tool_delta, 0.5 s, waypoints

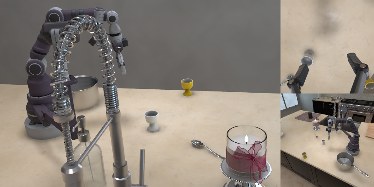R -108 463 1286, 7 100 -1, -20 2 98, 72. Camera 671, -4 40 91, 100 9 0

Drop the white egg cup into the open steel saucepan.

R439400623502490541500
